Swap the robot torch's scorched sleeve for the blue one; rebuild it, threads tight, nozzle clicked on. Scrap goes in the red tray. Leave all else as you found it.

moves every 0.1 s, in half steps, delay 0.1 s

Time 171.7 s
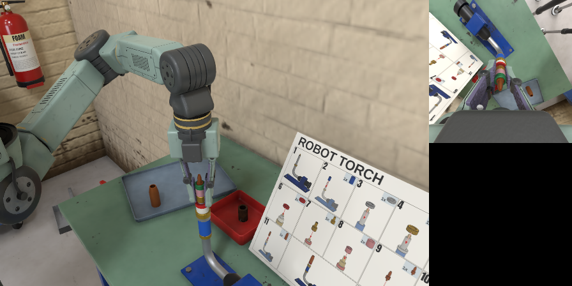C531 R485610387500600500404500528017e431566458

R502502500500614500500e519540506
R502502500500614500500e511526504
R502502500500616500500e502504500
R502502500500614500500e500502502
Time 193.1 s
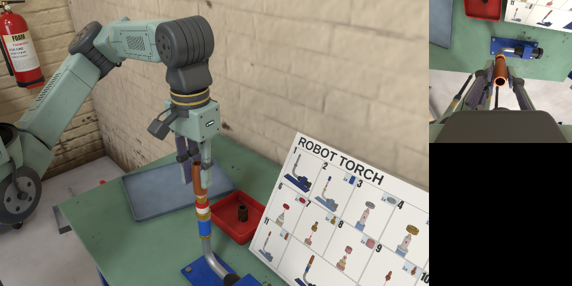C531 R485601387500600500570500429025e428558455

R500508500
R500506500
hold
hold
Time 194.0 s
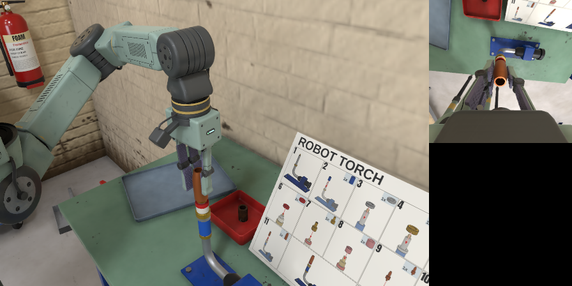C531 R485604387500600500570500429025e429559456

R500518500
R502520500
R502520500
R500516500
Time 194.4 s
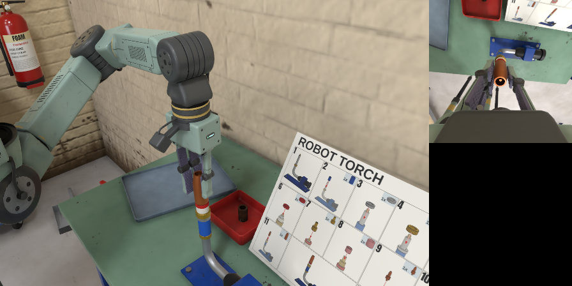C531 R485606387500600500570500429025e429560456

R500518500
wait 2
R500510500
R500504500
R500500500
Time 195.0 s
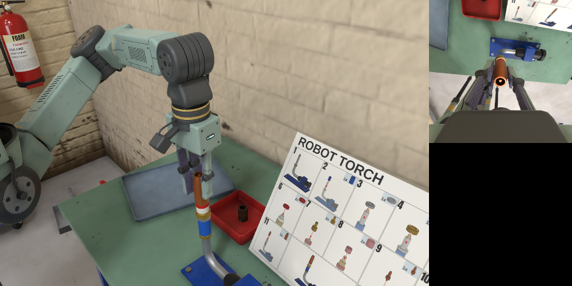C531 R485606387501600500570499429025e429560456

R500496500
hold
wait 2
R500500500500500500526
hold
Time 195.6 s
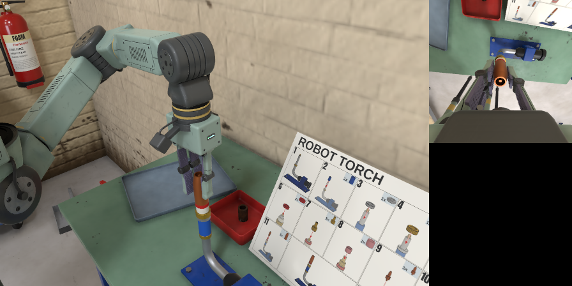C531 R485606387500600500570500429026e429560456

hold
hold
R500500500
hold
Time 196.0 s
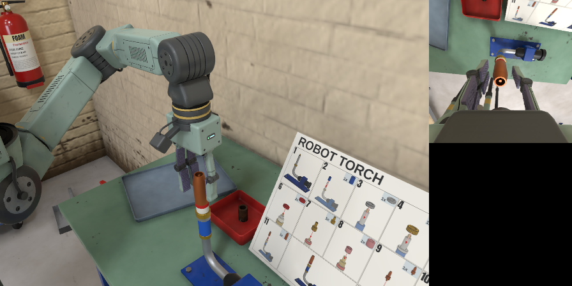C531 R485606387500600500570500429051e429560456

R500498500
R500484500
R500464500
R500444500
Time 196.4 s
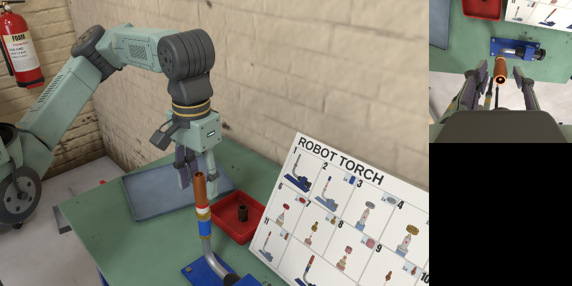C531 R485602387500600500570500429051e429559456

R500436500500500500540
R498440508500500500540e490472488
R494454519502500500540
R487474540500500500540
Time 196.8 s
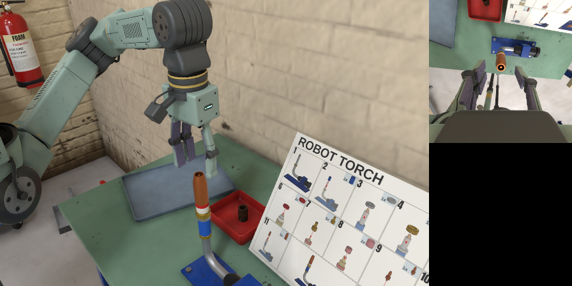C531 R485590389500600500570500429066e426554454

R481492557500500500539
R477500579
R472500594
R470500600
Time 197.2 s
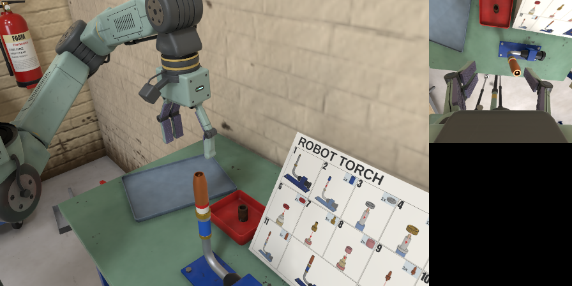C531 R480589404501600500570499429101e416559461

R472500594
R475500577502500502500
R482500555e455500509
R490502535e459484499
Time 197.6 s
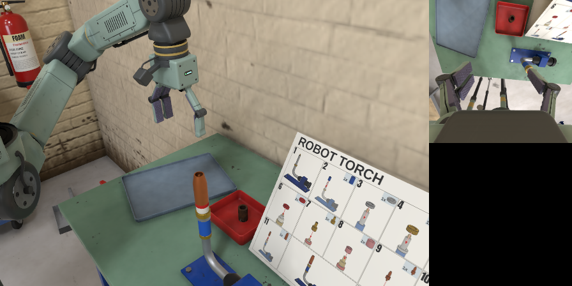C531 R475589420500600499570499429105e405564466

R493500521e468480495
R497500512e484490497
hold
hold
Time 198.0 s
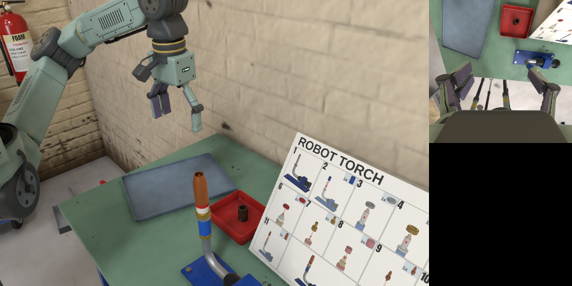C531 R474589423500600500570500429105e401561465

R500500498
hold
hold
hold
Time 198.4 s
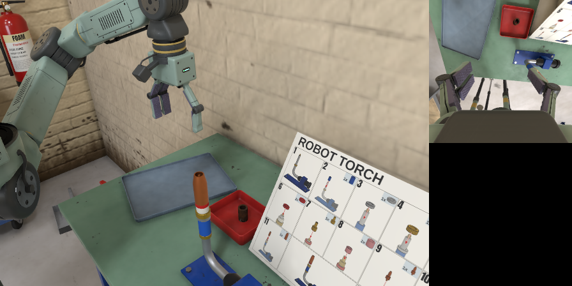C531 R474589423500600500570500429105e401561465

hold
hold
hold
hold
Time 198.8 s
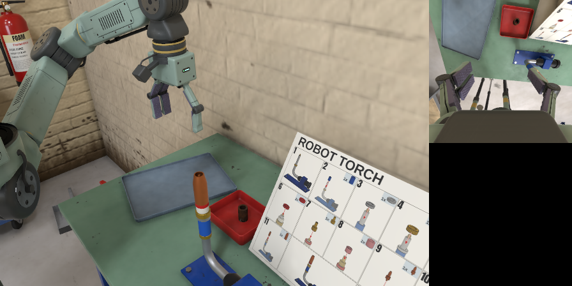C531 R474589423500600500570500429105e401561465

hold
hold
hold
hold
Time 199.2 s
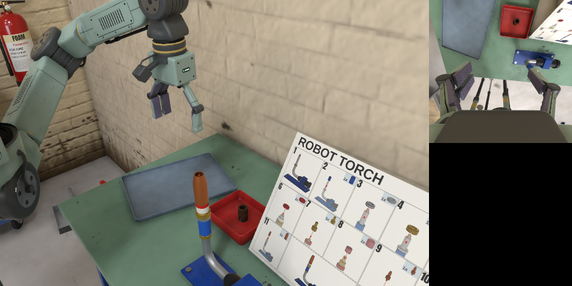C531 R474589423500600500570500429105e401561465

done
